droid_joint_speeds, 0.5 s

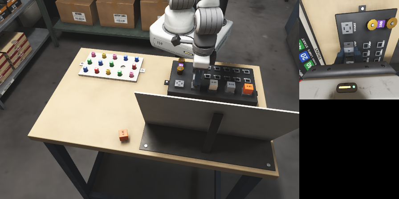R joints -35 17 119 0 44 -77, 416 253 100, 0 0 -100, -93 -38 0, 27. Torso joints 483. Base. Camera 1002 433 679, -54 -36 -76, -53 85 -2

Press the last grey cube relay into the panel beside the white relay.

[0.00, 0.07, 0.02, 0.00, -0.08, 0.02, 1.00, 0.000, 0.000, 0.000, 0.000]
